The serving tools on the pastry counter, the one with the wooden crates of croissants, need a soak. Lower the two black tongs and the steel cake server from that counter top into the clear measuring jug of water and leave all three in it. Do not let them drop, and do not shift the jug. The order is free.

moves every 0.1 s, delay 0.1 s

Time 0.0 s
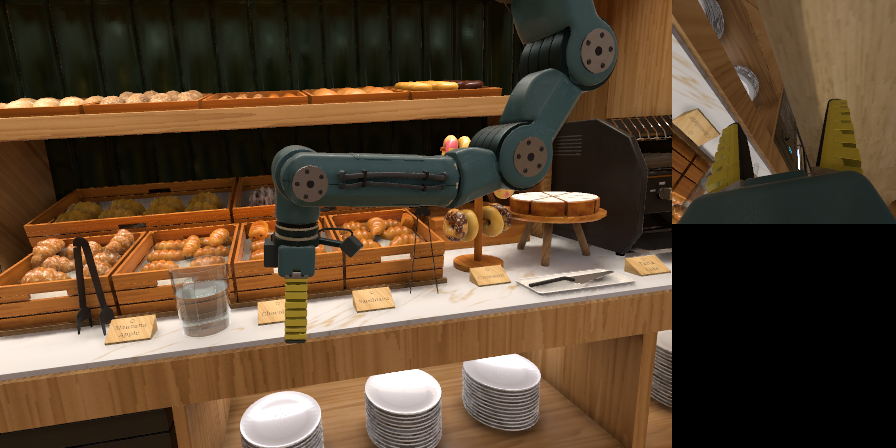C511 R482562390489599509511510401092e563504389

hold
R497498503499504501500
R493494508498512502496
R488490513496520503500
R484487518494527503497
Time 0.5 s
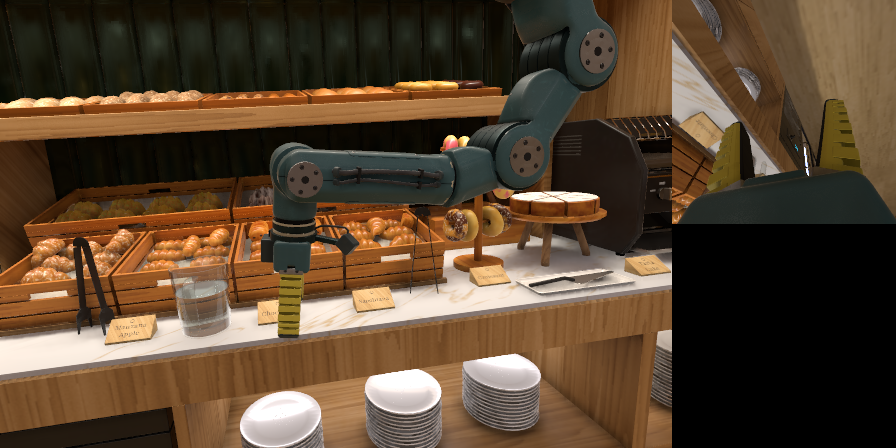C511 R480561392488599508499508400088e562504389

R482486520493531504500
R481485521493532504496
R482485521494531504500
R480484521494531505497
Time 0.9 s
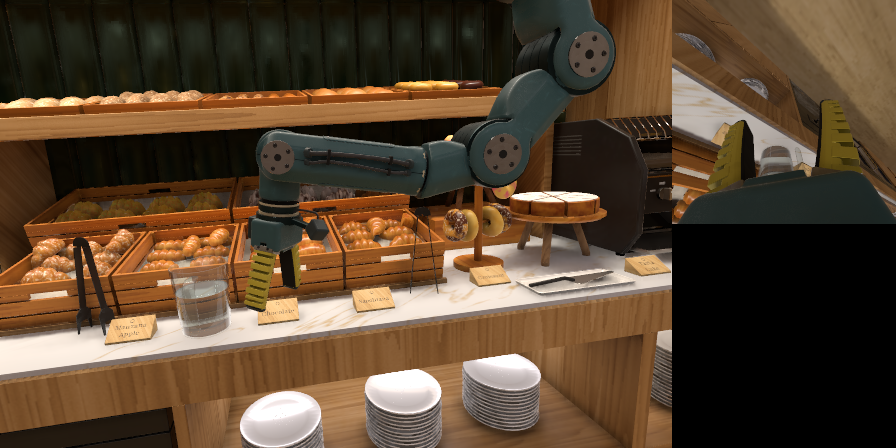C511 R472555400485599503455496411082e556503389

R482486521494532505500
R481485521493532504497
R481485521493531504500
R481485521494531505496
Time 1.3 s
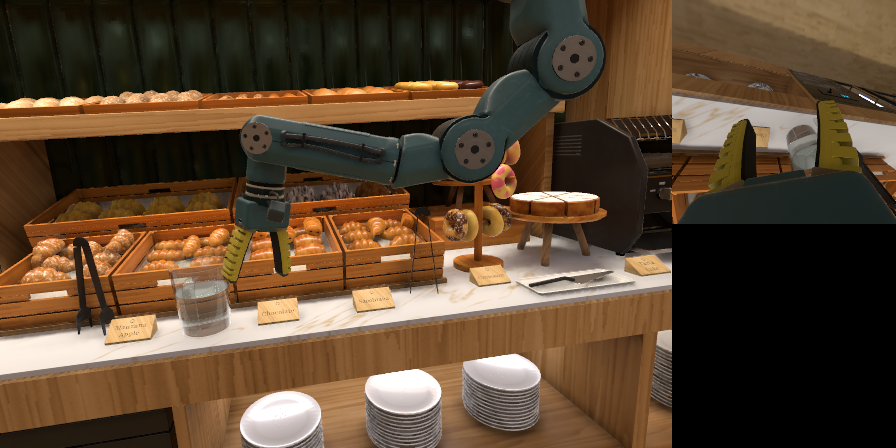C511 R464548409480598501420485442077e548501391

R482486521494532504500
R482485521494532504497
R481484521494532505500
R482485521494531505496
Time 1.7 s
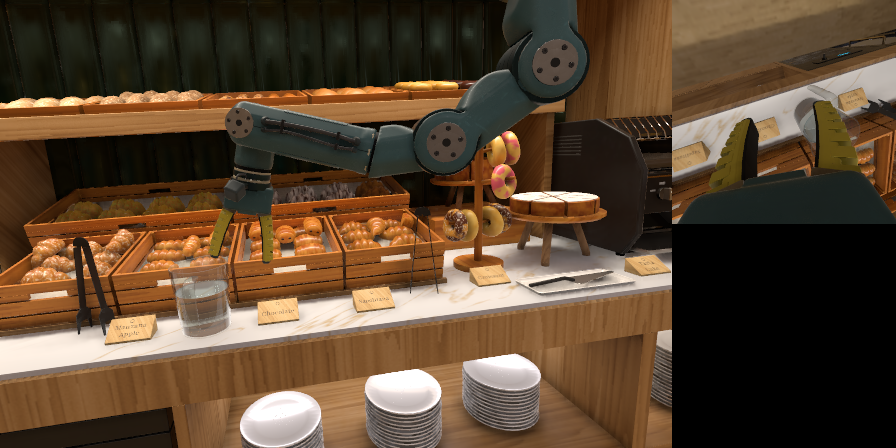C511 R455542418475597503404476486071e541498393

R481485521493531505500
R481485521493532505497
R482485521493532504500
R482485521493531504497
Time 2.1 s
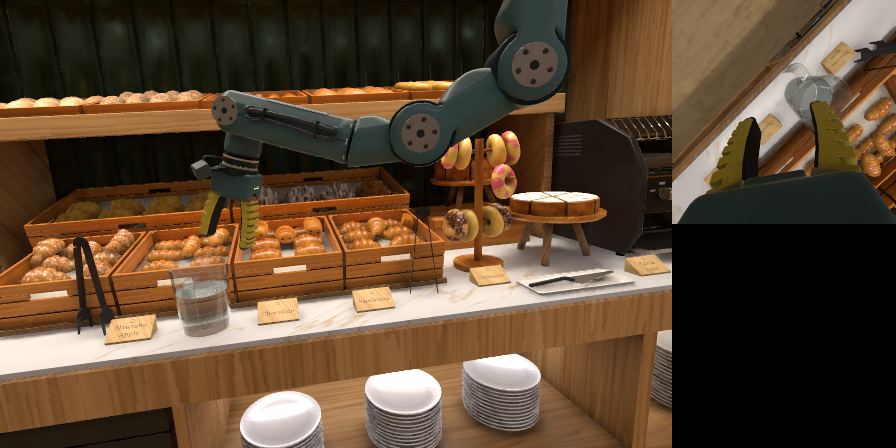C511 R447535427471595505411471534065e533494396

R481485521492531505500
R482486521490531505496
R482485521489530505500
R481485521489530506497
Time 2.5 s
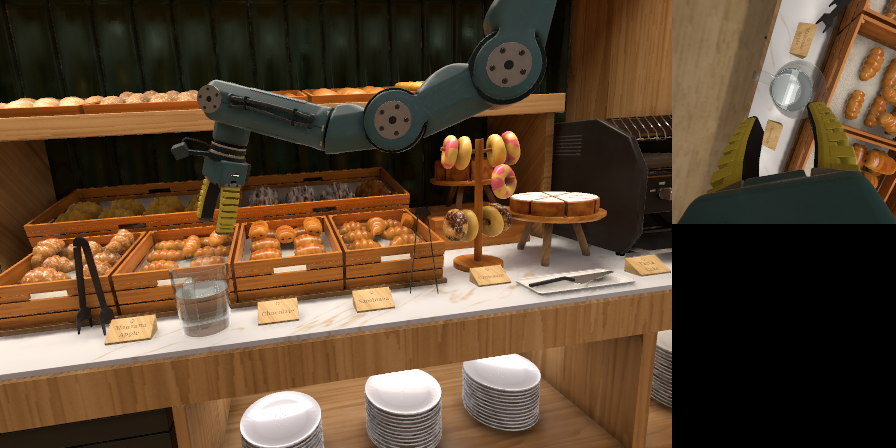C511 R439529436468594506438474574060e525489400

R481485521489530506500
R482485521489530505497
R481484521489530505500
R482485521489530506500
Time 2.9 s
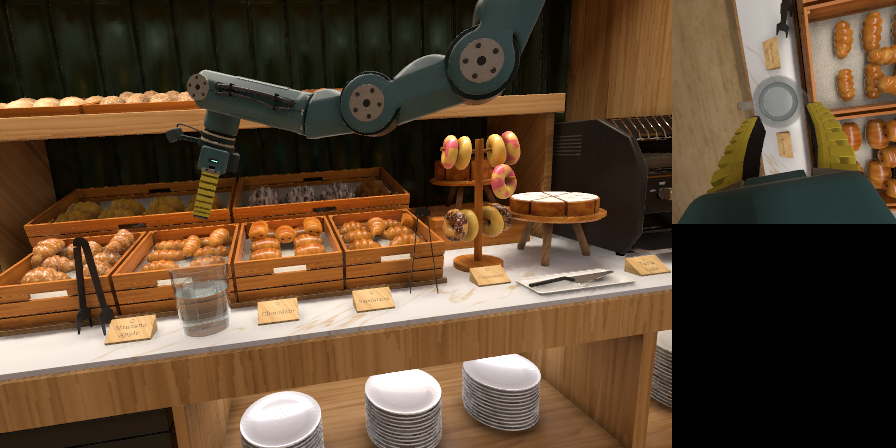C511 R430523445464593506479486597055e518482406

R484486519490527505500
R488489514492521504500
R491493508496513503500
R497498503498506501497
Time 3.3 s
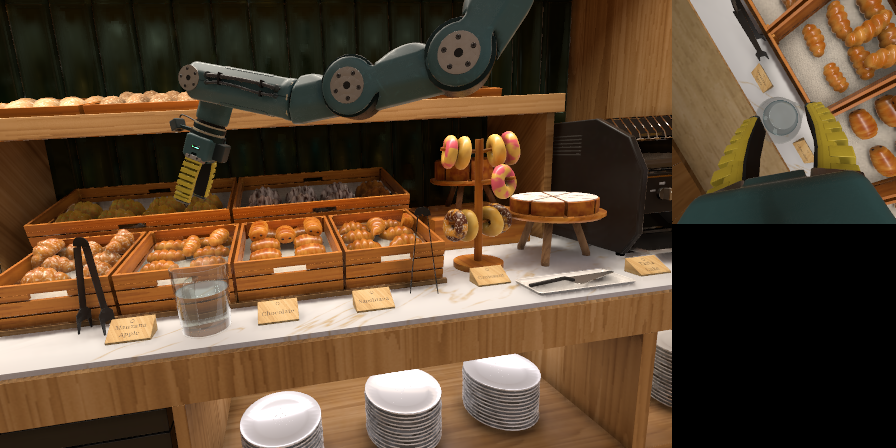C511 R424517451460591507515499599055e511475410

R499499501500501500497
hold
hold
hold
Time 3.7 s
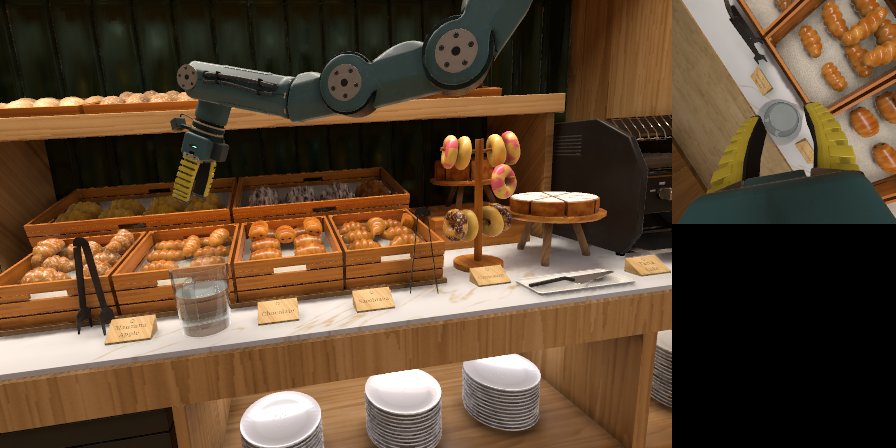C511 R423517452460592507517500598053e510474410

hold
B504500500
B514500500
B528500500
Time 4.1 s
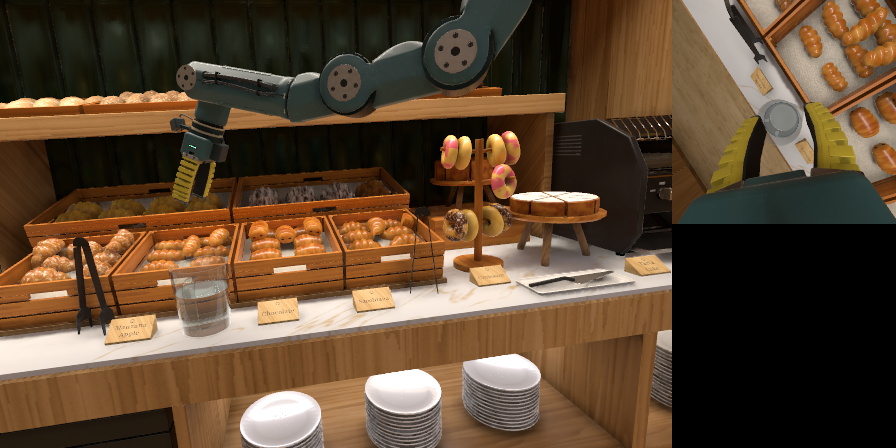C511 R422517452460592507517500599053e510474410

B541500500
B551500500
B558500500
B562500500
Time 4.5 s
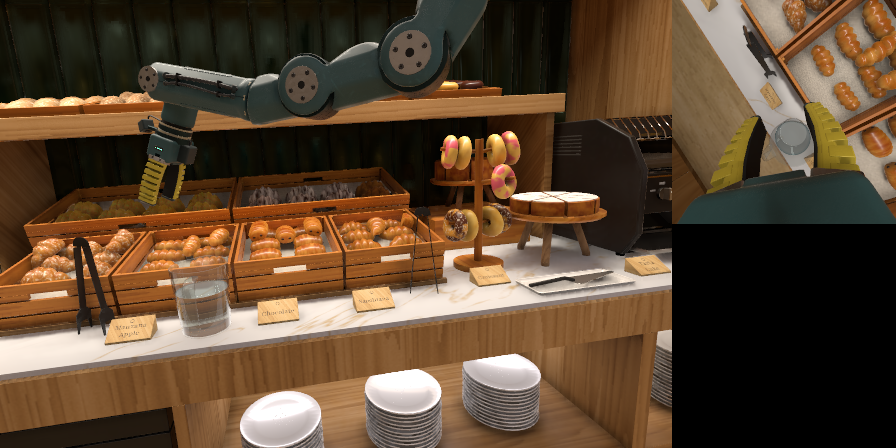C511 R404517449460591507517500599053e494474408

R500500500 B562500500
B559500500
B552500500
B543500500
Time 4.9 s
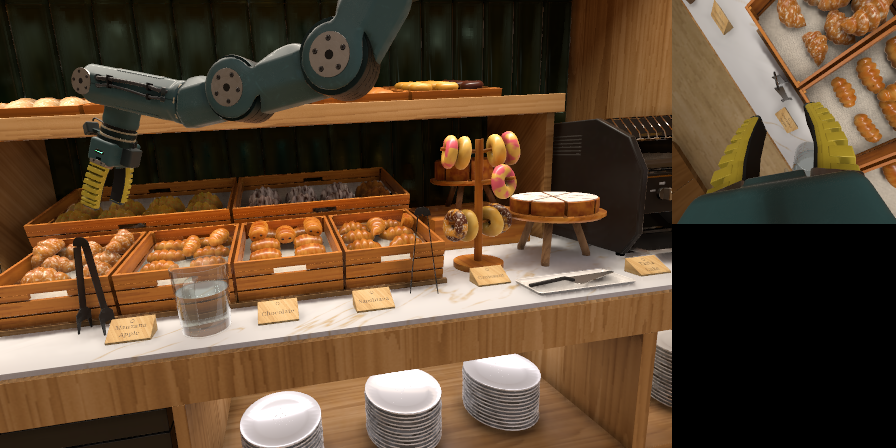C511 R378517444460591507517500599053e468474403

B531500500
hold
hold
hold
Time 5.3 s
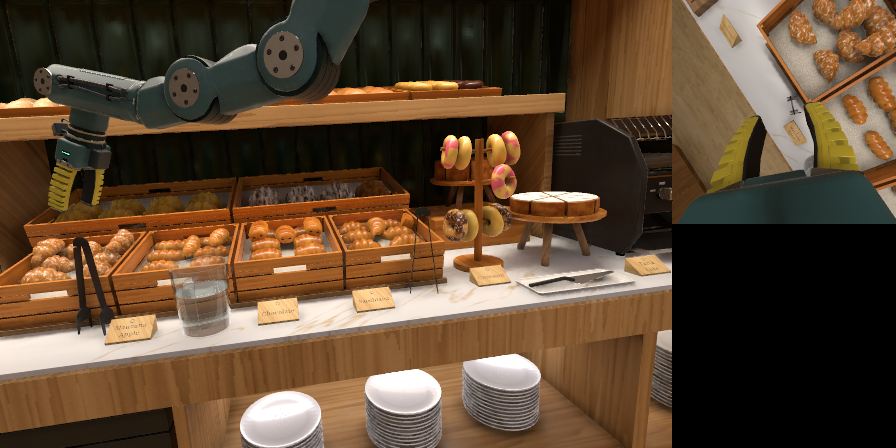C511 R367517443460591507517499599053e455474401

hold
hold
hold
R500502500
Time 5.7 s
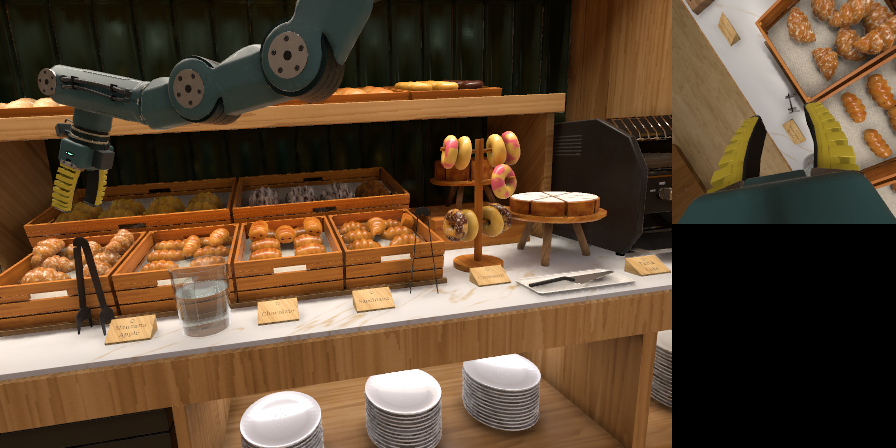C511 R368517443460591507517499599053e455474401

R500507500e500507500
R500514500e500514500
R500516500e500517500
R500510500e500512500
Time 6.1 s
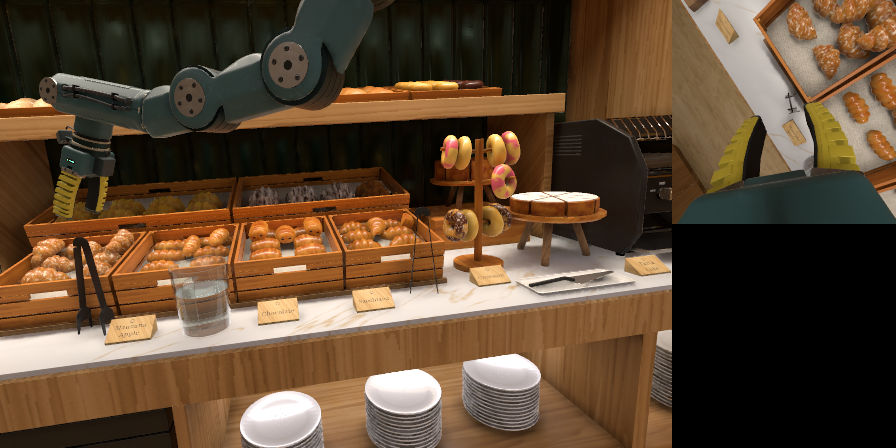C511 R368521443460592507517500599053e455477401

hold
hold
hold
hold
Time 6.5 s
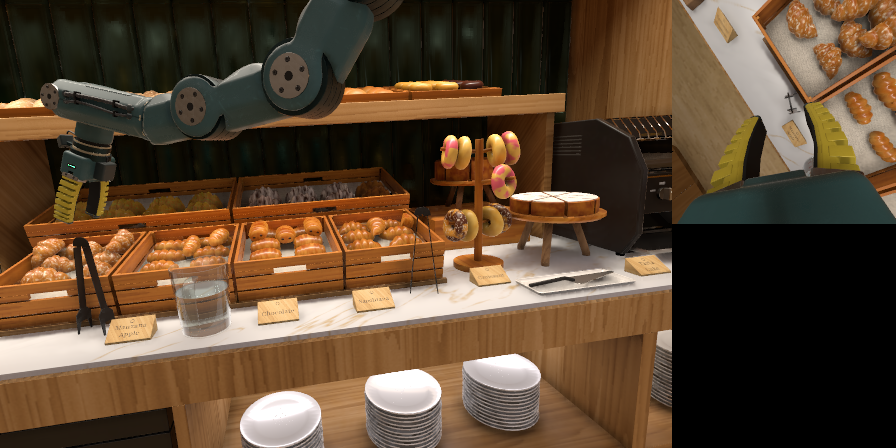C511 R368523443460591507517499599053e455480401

hold
R502513505500502500500
R503525508500503500500
R500529507
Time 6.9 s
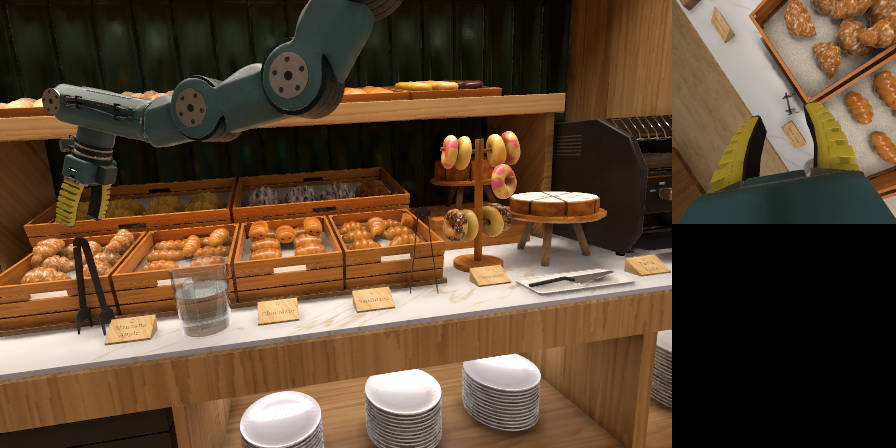C511 R369527444461592508519500598053e455480401

R493523505500501501500
R491521503
R491521502
R490521502
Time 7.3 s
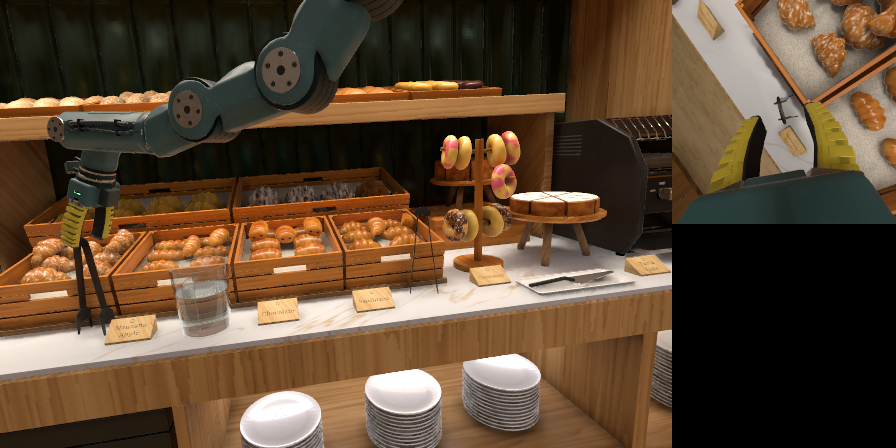C511 R366537446460591508520500598053e454481403

R490519502
R495512501
hold
hold
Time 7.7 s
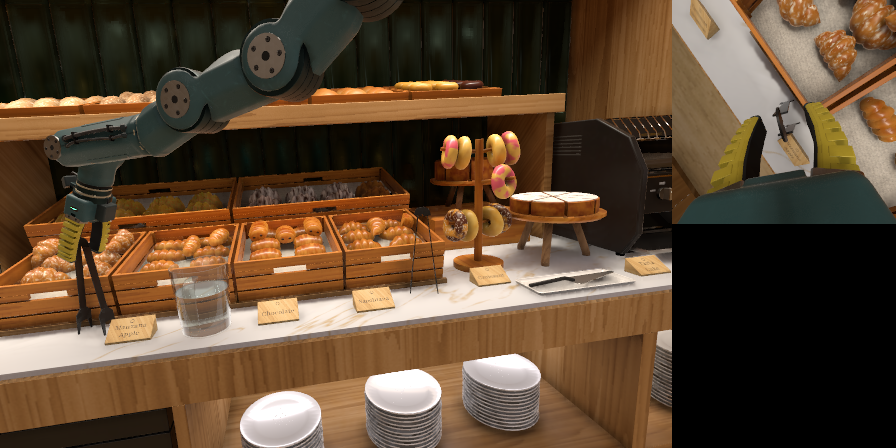C511 R363544447460591508520500598053e449477404

R499500500500500500460
R499500500500500500460
R500500500500500500460
R501500500500500500460
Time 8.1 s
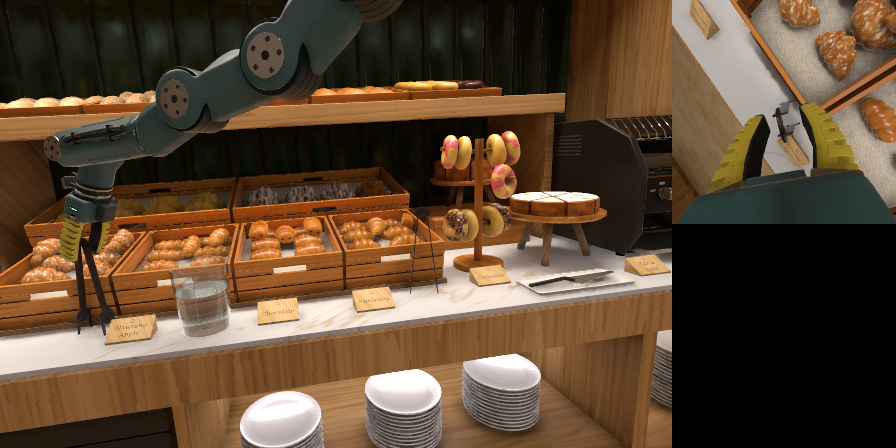C511 R363544447460591508520500598037e449476404

R500499500500500500469
hold
hold
hold
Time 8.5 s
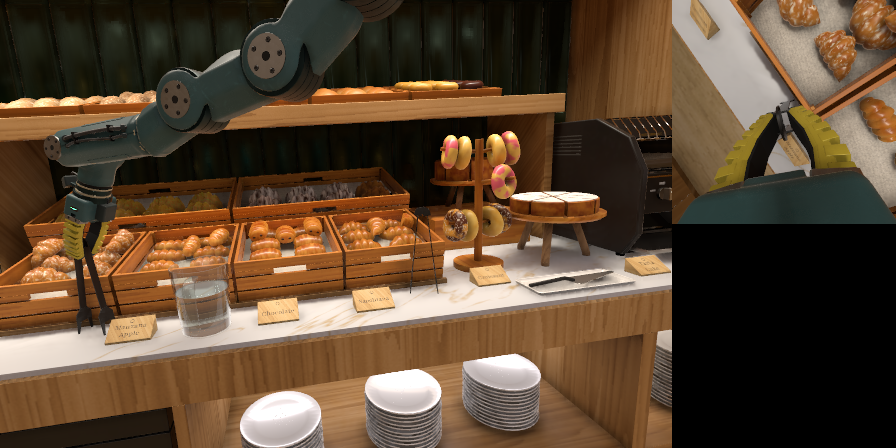C511 R363544447460591508520500598012e449477404

hold
hold
R501490498
R502479496
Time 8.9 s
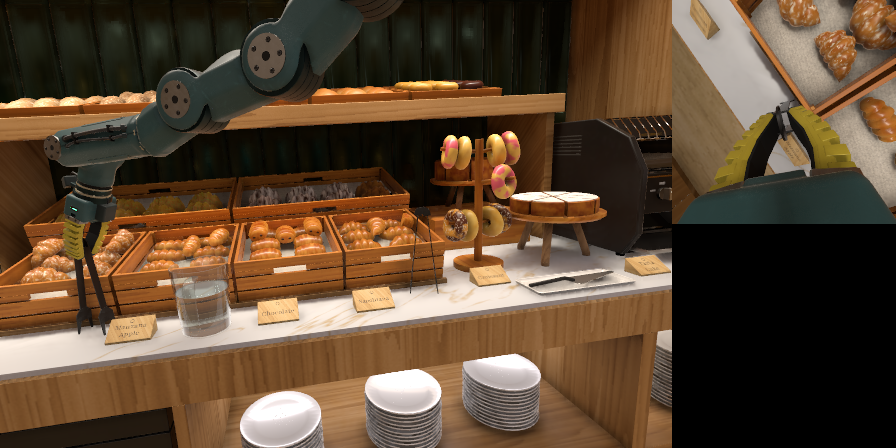C511 R363543446460591508520500598012e449477404

R503467494
R506460494
R513458495500499500500
R520460496500497500500
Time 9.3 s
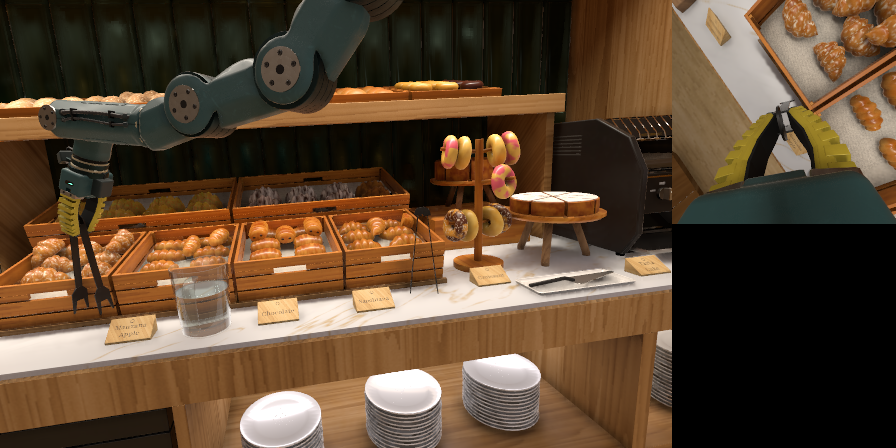C511 R365528444460591509520500598012e453479402

R529463498499496499500
R534465500499496499500
R536468501500496499500
R537469501500495499500
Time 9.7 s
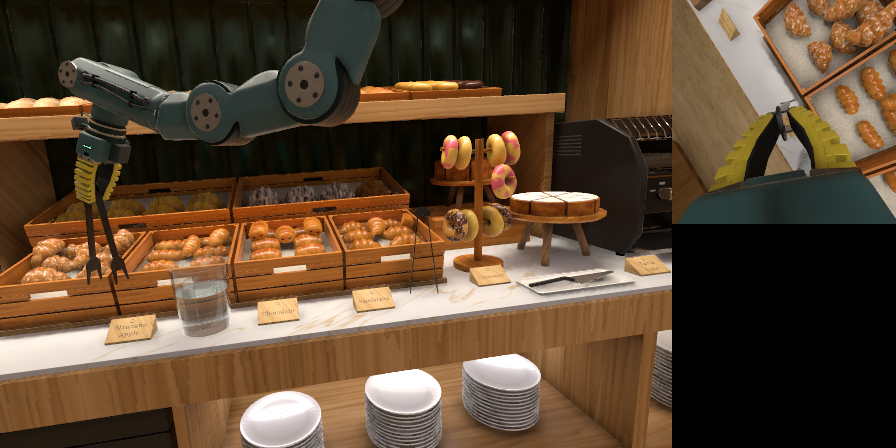C511 R378513444459591506515500599012e461482401

R539472500499495499500
R542478499499495499500
R546486498500496499500
R548492497500496499500
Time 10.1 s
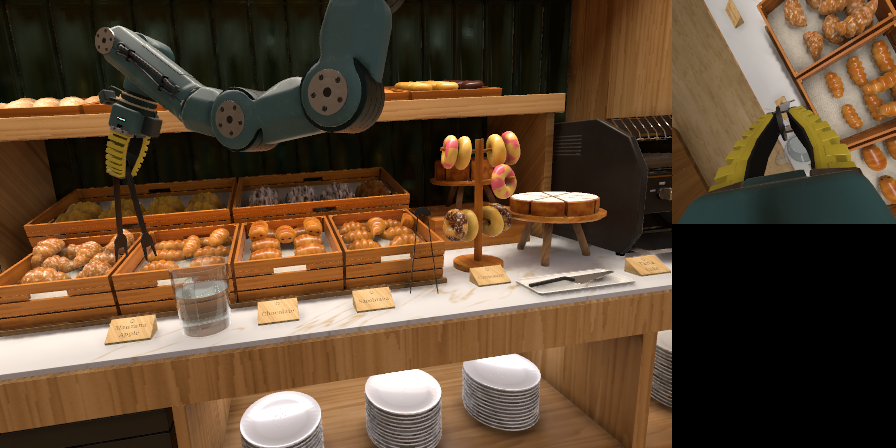C511 R395502444459591504508499600012e470485402

R548497495499496499500
R547499496499496499500
R540501496
R530501497500498499500
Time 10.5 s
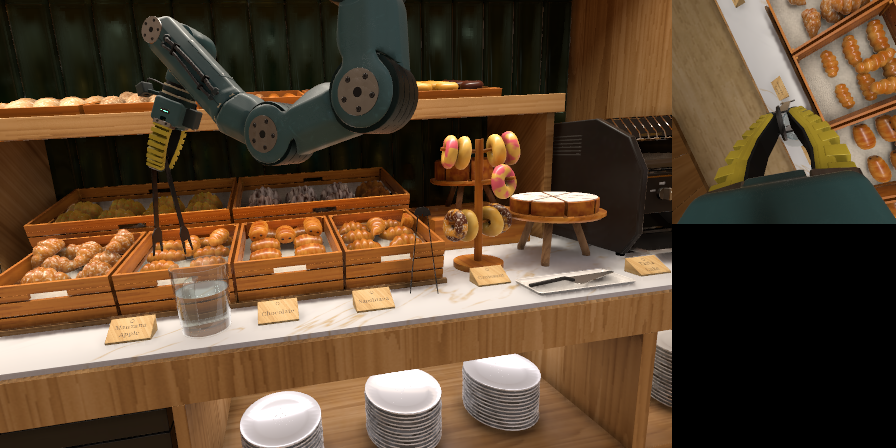C511 R415500443459591502503499600012e482491400

R518500498500498499500
R510500500
R504500500
R502500500
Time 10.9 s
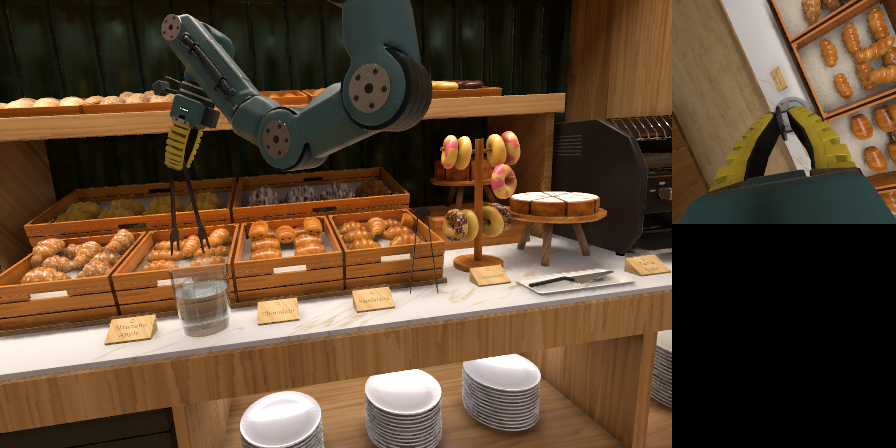C511 R423501443459591501502499600012e487493398

hold
hold
hold
R502508501
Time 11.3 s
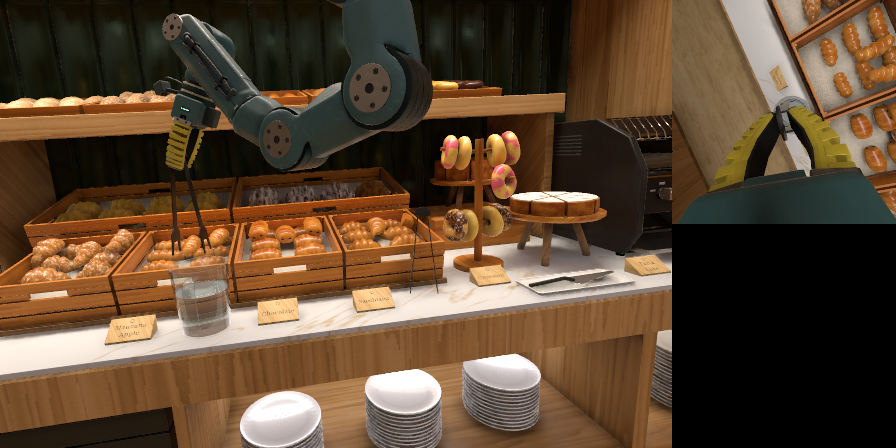C511 R423501442460591501501500600012e488493398

R504518503500499501500
R505528504
R505535504
R503540503500499500500
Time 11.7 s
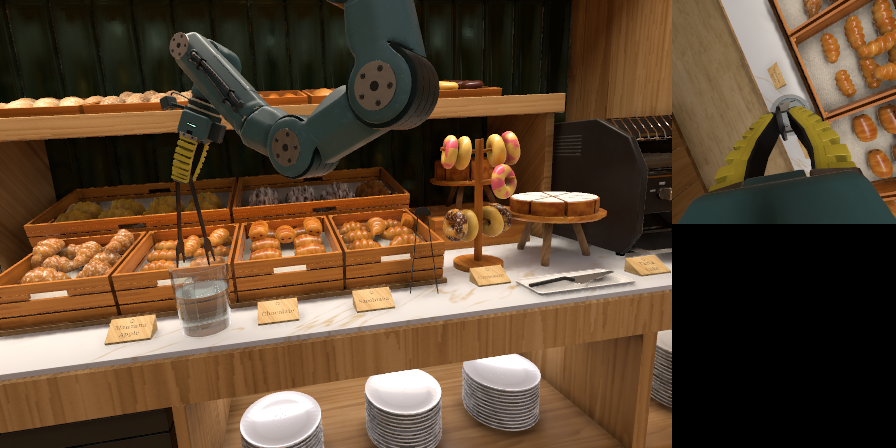C511 R424509444459591500500500600012e491496397

R501543502
R500543502
R501542501
R501537501
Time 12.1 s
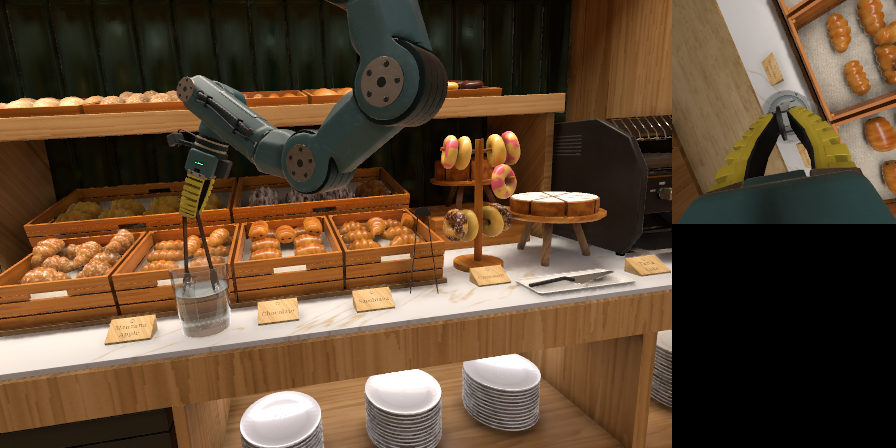C511 R425528445459591500499500600012e496502394

R500531501
R500523501
R500516500
R500511500
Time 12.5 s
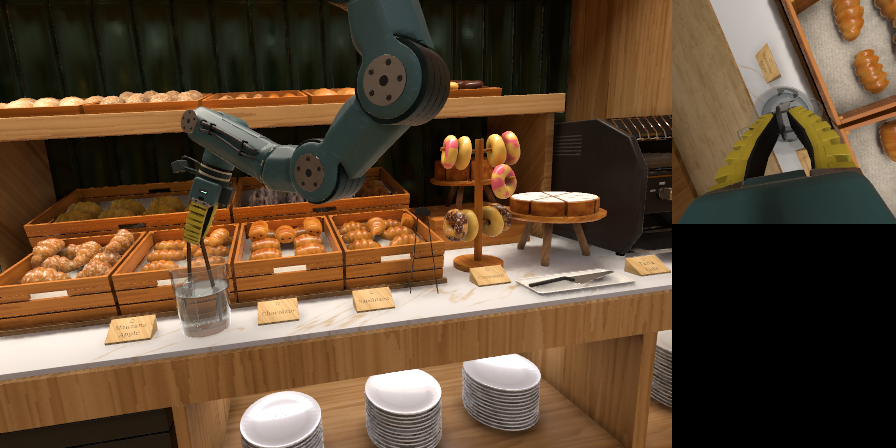C511 R425540445459591500500500600012e499505392

R500508500
R500504500
hold
R500501500
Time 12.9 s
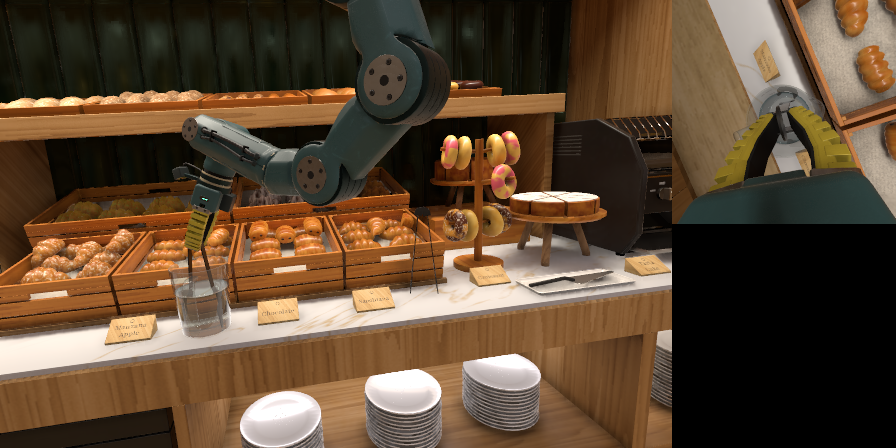C511 R425543445459591500500500600012e499506392

hold
R500501500500500500525
hold
hold
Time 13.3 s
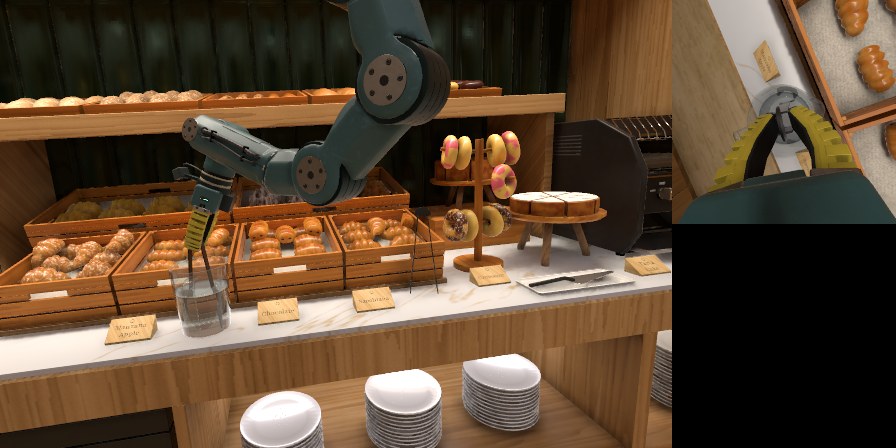C511 R425543445459591500500500600020e499506392

hold
hold
hold
R505488500
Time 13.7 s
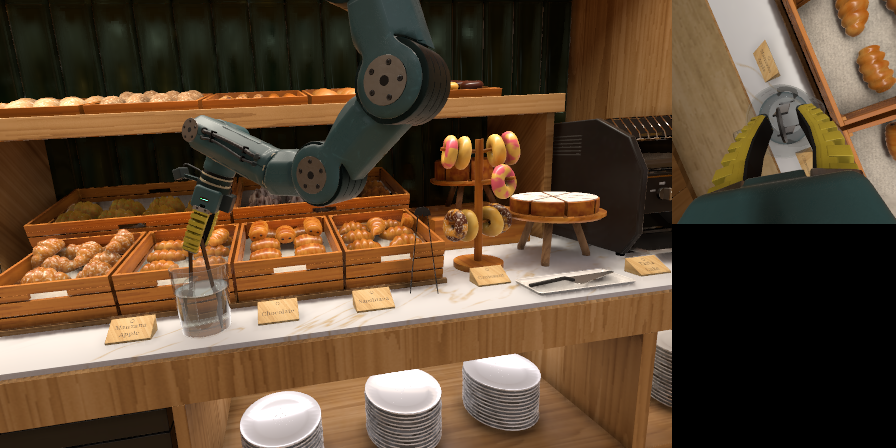C511 R425543445459591500500500600036e499506392

R512476500500501500505
R519464500500502500500
R524460500499503500506
R529470502499509500500
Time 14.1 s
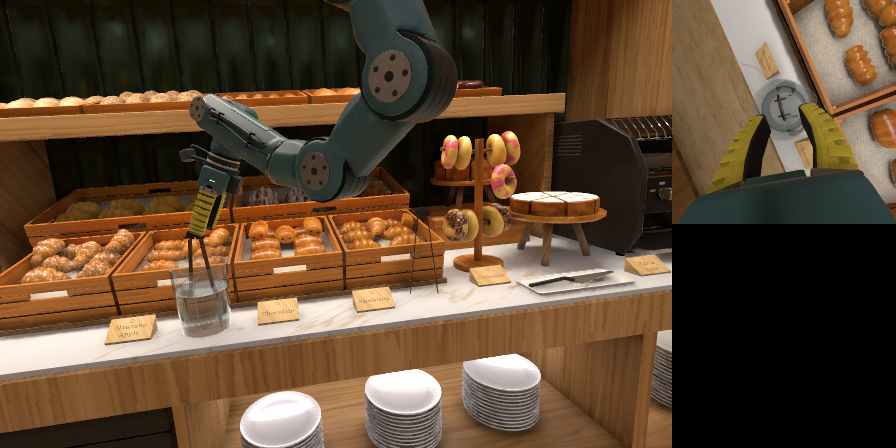C511 R431531445458591501502499600044e501505391

R533486505499516499500
R533497505499519498500
R531499506499519499503
R531501506499519499500
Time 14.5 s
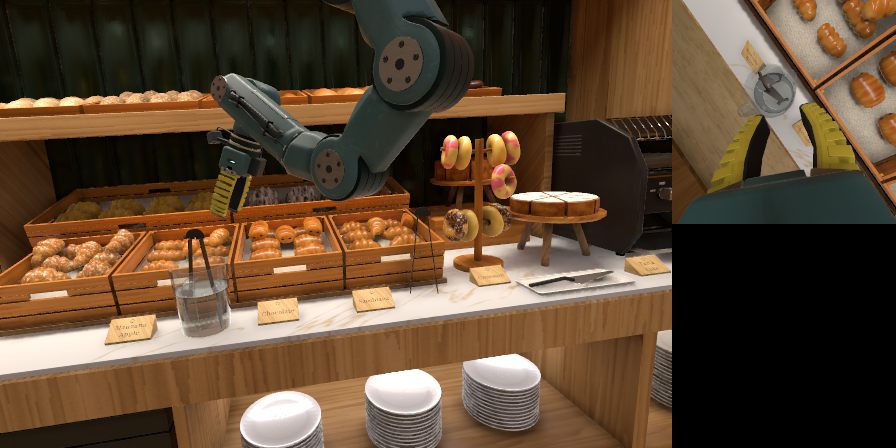C511 R444525448460591510524500597047e507504388

R531501506499519499500
R531501506499519499500
R531501506499519499503
R531501506499519499500
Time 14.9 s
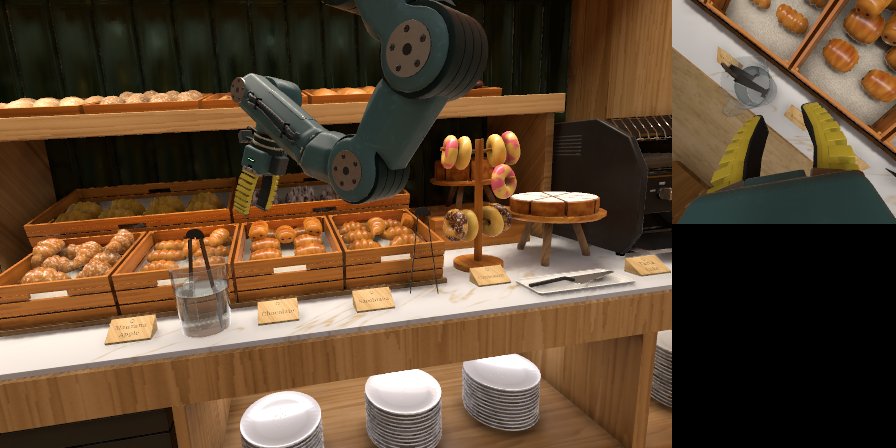C511 R458526451465592519551501586051e513505383

R531501506499519499500
R531502506499519499500
R531502506499519499500
R531501506499519499500
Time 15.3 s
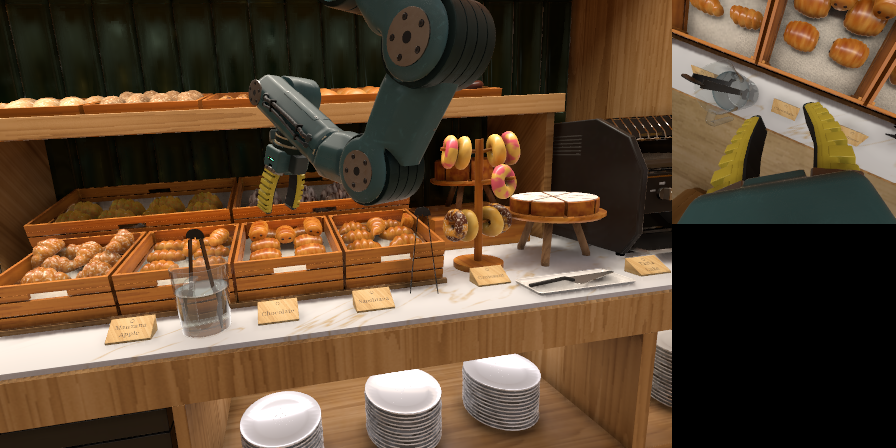C511 R471526454472592526573502568052e517505378

R530501506500519499504
R530501506500519499500
R531501506499519499500
R531501506499519499500
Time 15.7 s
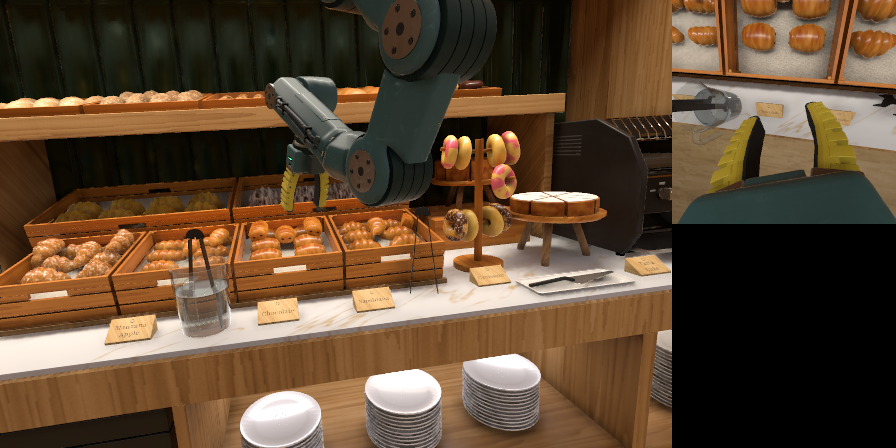C511 R484526457481593532589502545057e519505375

R531501505499519499503
R531500505500519499500
R531500506500519499500
R531501506499519499500
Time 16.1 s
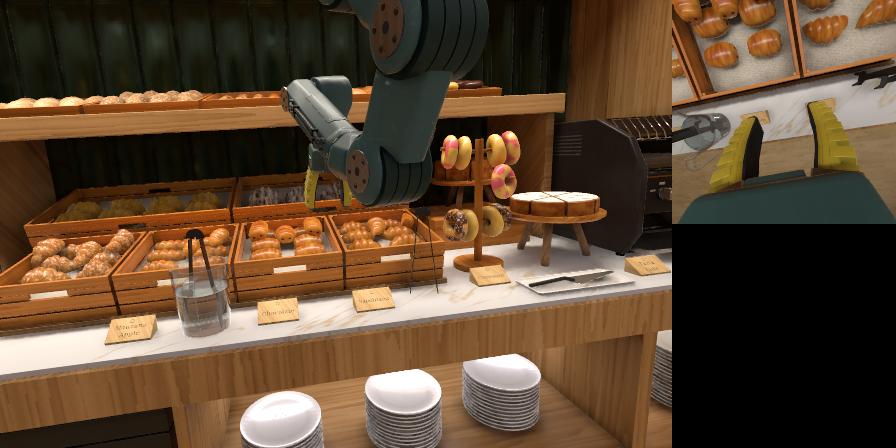C511 R497527459492593535598502518060e518505374

R531501506499519499503
R531501505499519498500
R530501505499518498500
R525500505500515499500
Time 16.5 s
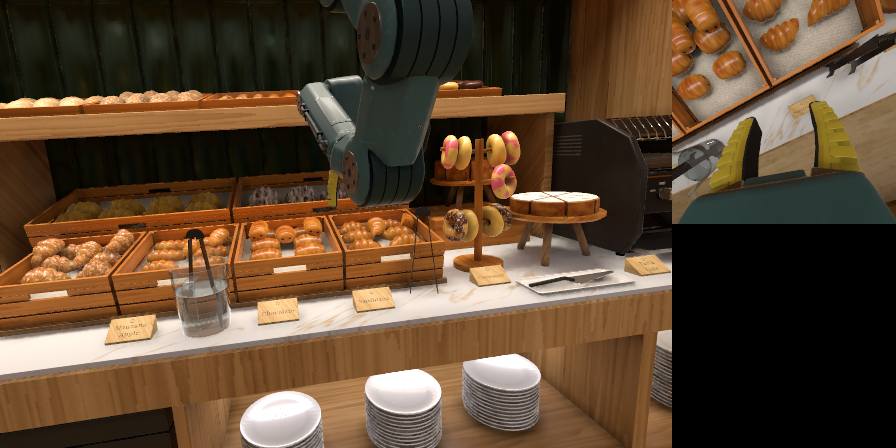C511 R511527462503594534600501490064e517505375

R519500503500512499500
R510500502
R503500501500502500500
hold
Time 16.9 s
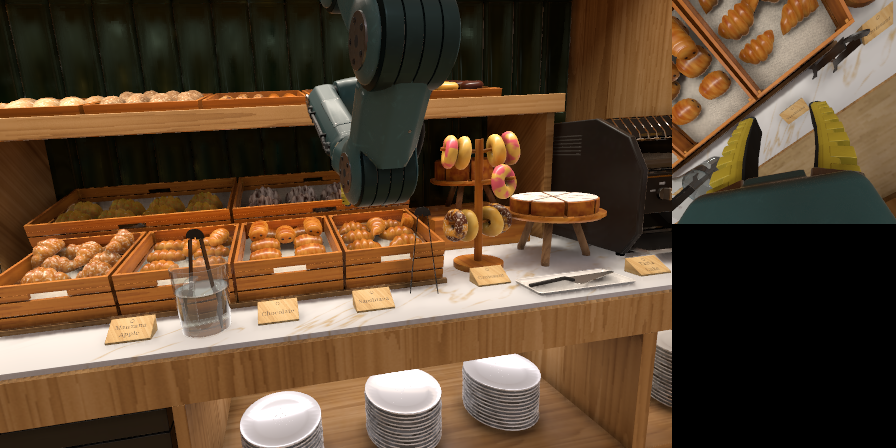C511 R518527464508594533597500476064e515505377

hold
B495500500
B484500500
B468500500
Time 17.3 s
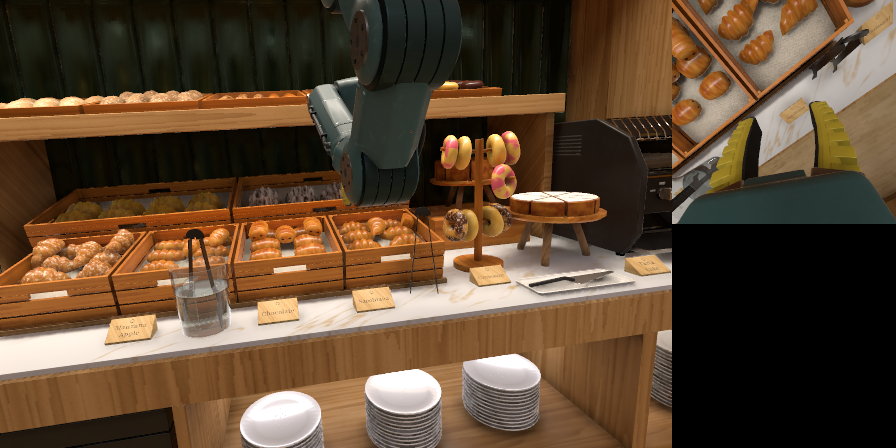C511 R518527464508594533597500476064e516505378

B455500500
B447500500
B446500500
B452500500
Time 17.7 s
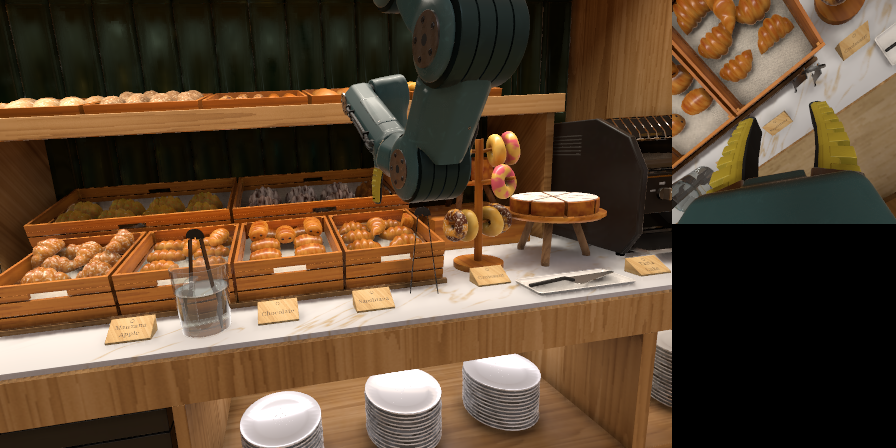C511 R538527467508594533597500476064e533505380

B464500500
B480500500
hold
hold
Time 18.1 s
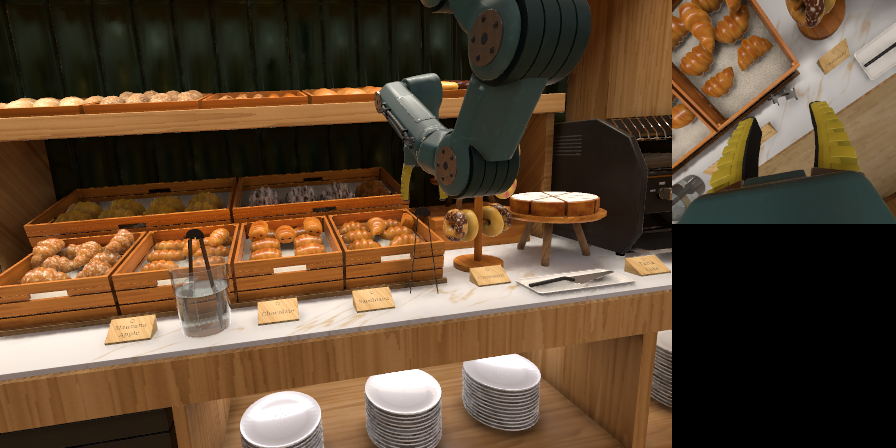C511 R552527469508594533597500476064e549505383

hold
hold
hold
hold
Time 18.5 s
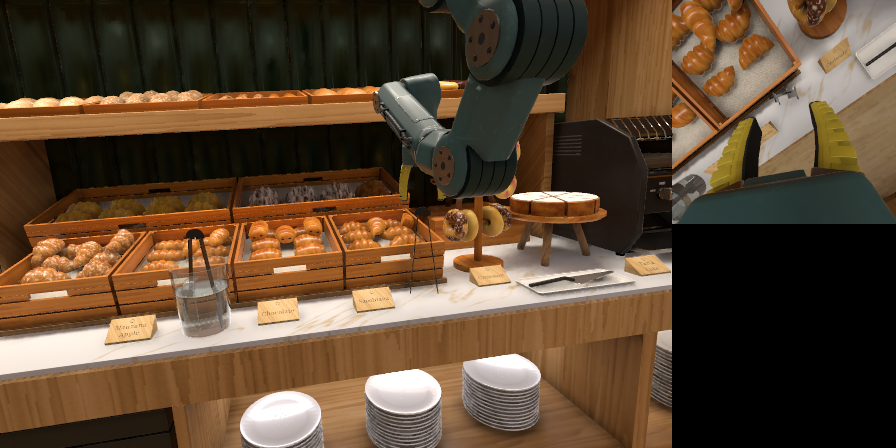C511 R551527469508594533597500476064e549505383

R501517506500498500500
R503533512500497500500
R503537513500497500500
R503533512
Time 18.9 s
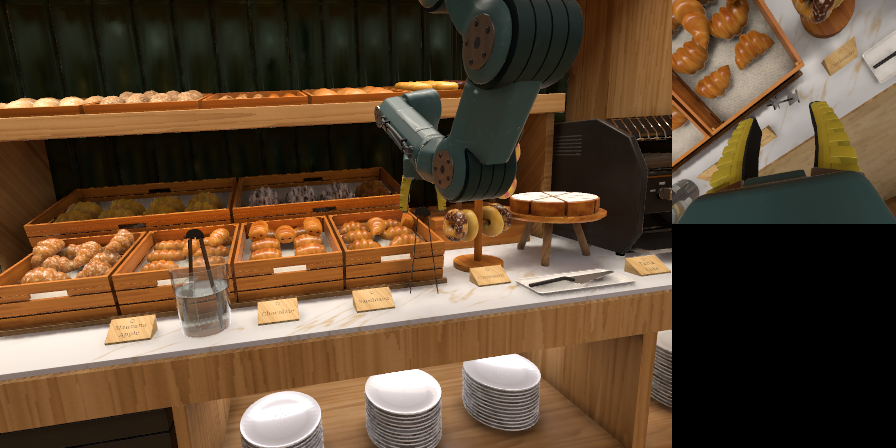C511 R551536473507594533598500479064e549507383

R502530511500499499500
R502526509
R501515506
R501506501
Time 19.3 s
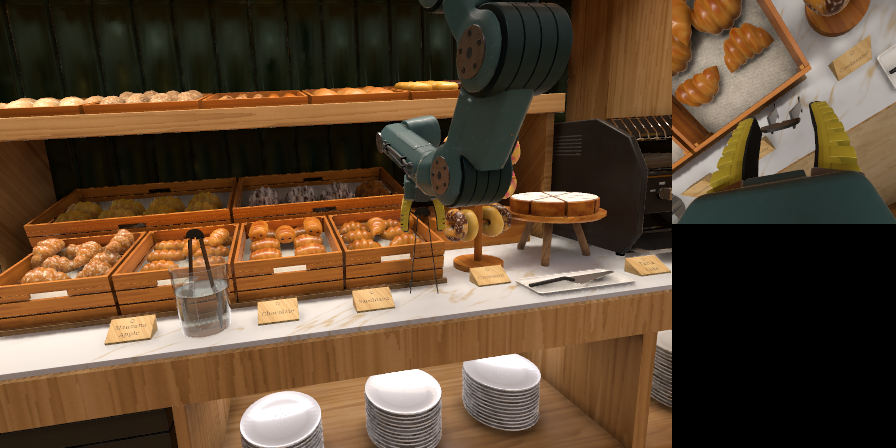C511 R552548477507594533598499480064e548509385

hold
R500500500501500500460
R500500501501500500460
R500500500500500500460
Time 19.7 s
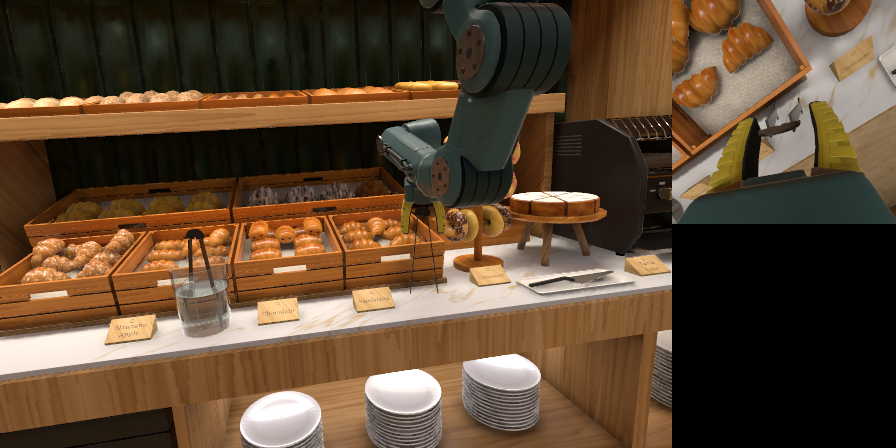C511 R552549477507594534598500480061e548509384

R500500500500500500460
R500499500500500500460
R500500500500500500468
hold
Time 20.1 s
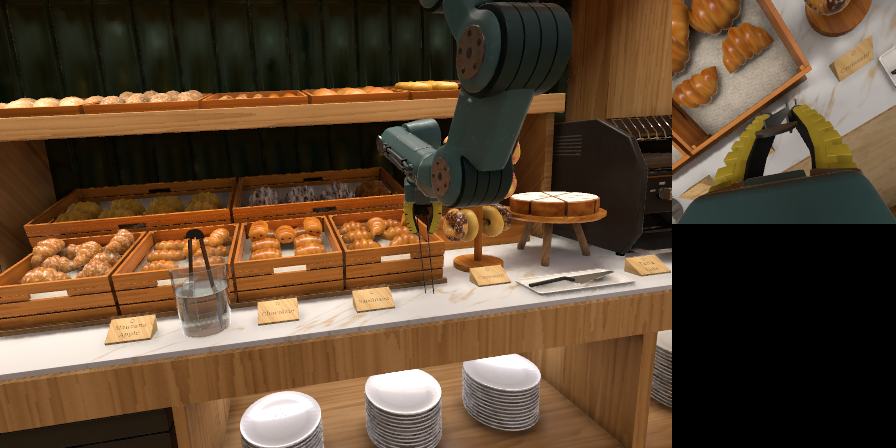C511 R552548477507594534598500480020e548509384

hold
hold
hold
R498490497
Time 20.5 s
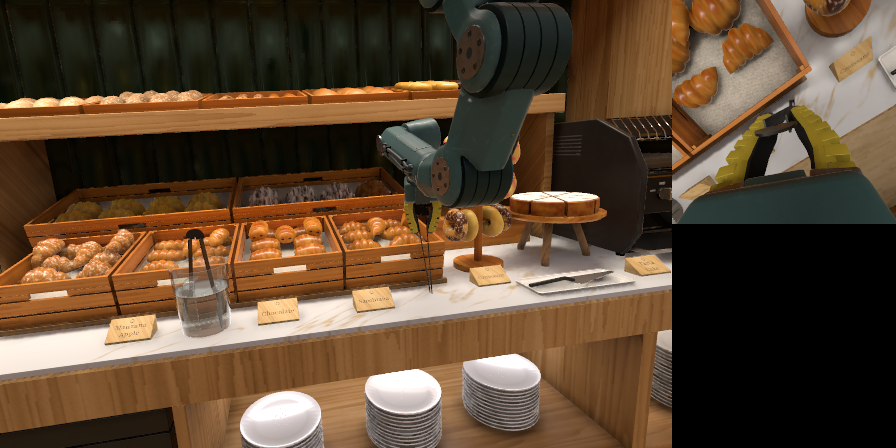C511 R552548477507594534598499480017e548509384

R495478495
R490466492
R484462490499499500500
R472467488499497500500
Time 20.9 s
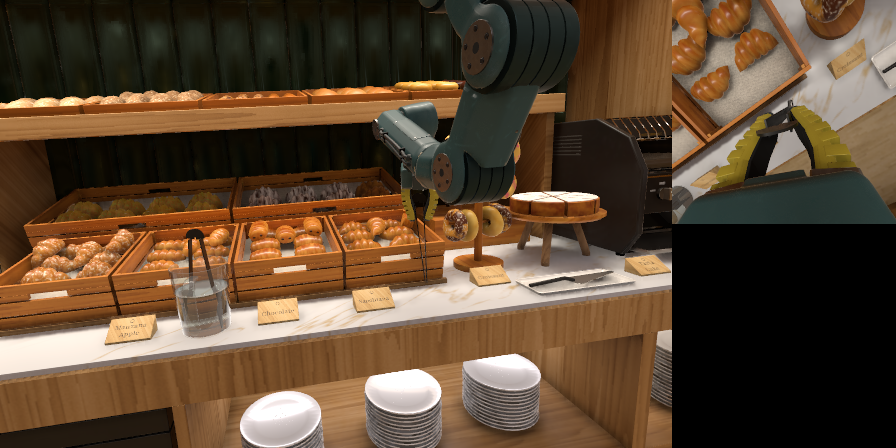C511 R549538474507594534598500480017e548508384

R460477488500496500500
R452485488500495501500
R449489489499494501500
R448491490499494501500
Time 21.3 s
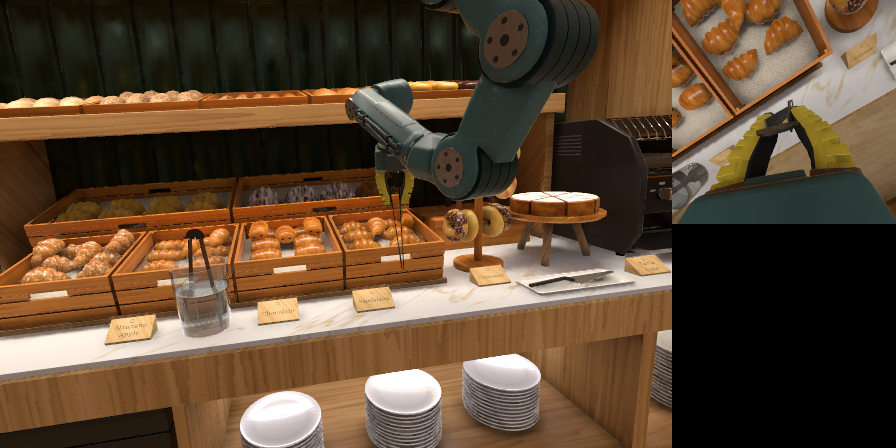C511 R532528469505594534599499487017e549506384

R448491489500495500500
R448491488500495500500
R449490487500495501500
R449489487499496501500
